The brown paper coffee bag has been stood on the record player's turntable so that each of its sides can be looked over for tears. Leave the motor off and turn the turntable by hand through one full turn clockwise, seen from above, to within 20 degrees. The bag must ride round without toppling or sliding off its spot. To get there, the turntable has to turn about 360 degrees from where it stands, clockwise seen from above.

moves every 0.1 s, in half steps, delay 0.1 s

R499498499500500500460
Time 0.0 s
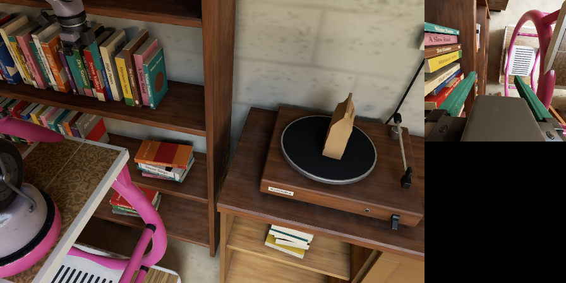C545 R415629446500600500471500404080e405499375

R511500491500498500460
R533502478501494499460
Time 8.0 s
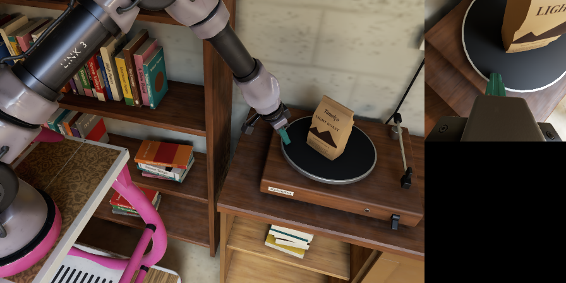C545 R556674427543589517537500407000e473543392

R510468434500480500500
R521474417500474500500
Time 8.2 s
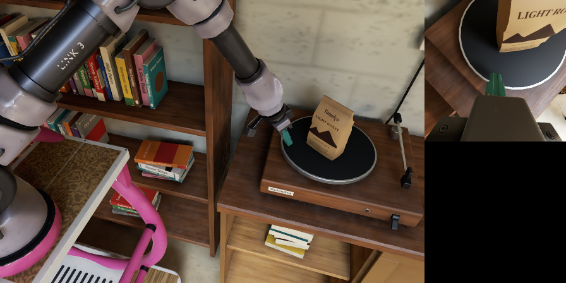C545 R557671421542589519542500409000e474539386

R538482413501470501500
R549488421501470501500
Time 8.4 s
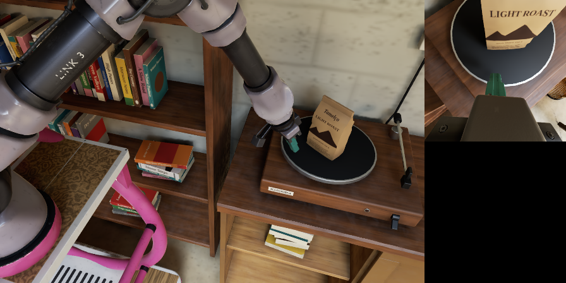C545 R560669412539589523552499414000e480536373

R564494428500470500500
R576496442500470500500
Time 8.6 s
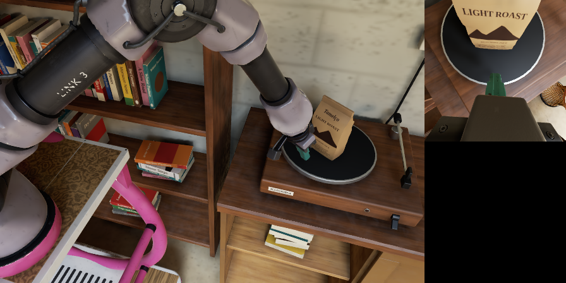C545 R567668403536589528561500421000e486537358

R585502456501470501500e551564416
R590506471503470500500
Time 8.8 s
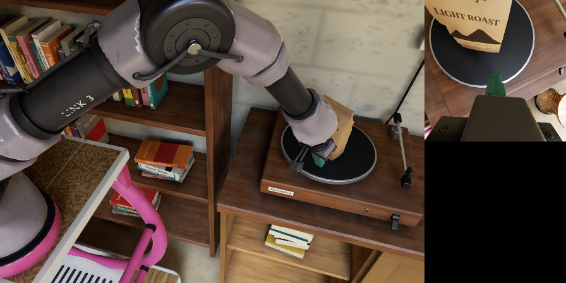C545 R576668398533589531570500428000e492542347

R593510489501470499500
R591512503501470499500
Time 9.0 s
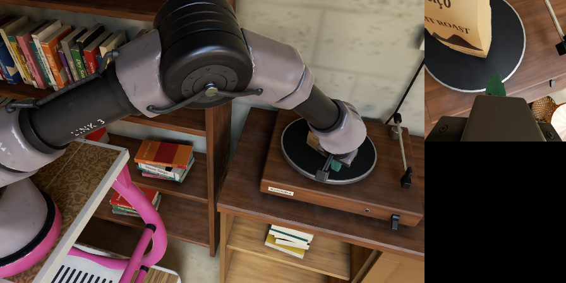C545 R586669395529589535577500437000e497550340

R577514515500474500500
R560516516500482500500
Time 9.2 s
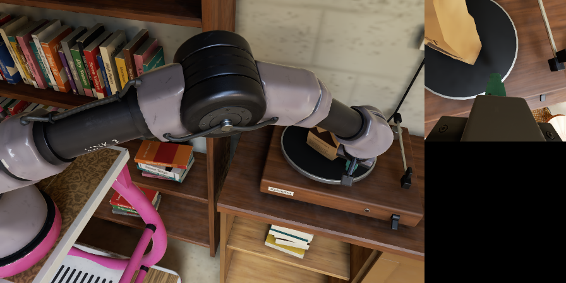C545 R596671396524589539584501446000e502562338

R532514515501490499500
R509514505
